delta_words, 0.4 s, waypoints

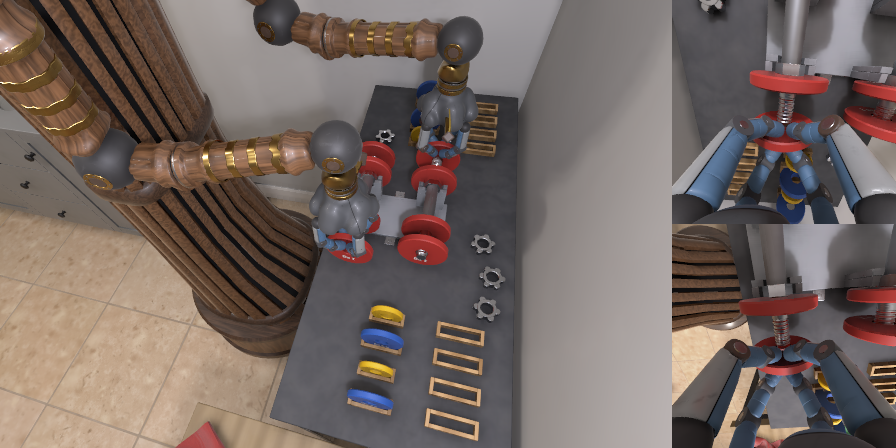R -39 704 414, 0 100 0, 42 0 -91, 16, tips 0 -18 176, 16 -4 175, -3 18 175, -18 4 175. L 193 704 666, 0 100 1, -81 1 -58, 16, tips 0 18 175, 16 4 175, -3 -17 175, -18 -4 176. Base. Camera 1621, -8 84 54, 100 9 0

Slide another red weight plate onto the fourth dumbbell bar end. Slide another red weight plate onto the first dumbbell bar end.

R right 7 up 2 away 26 ccw 1 close 15t498517489i485518490m514481487r520481487 L left 7 up 3 near 26 cw 1 close 15t498484489i485482490m514520486r519519487 B500500500
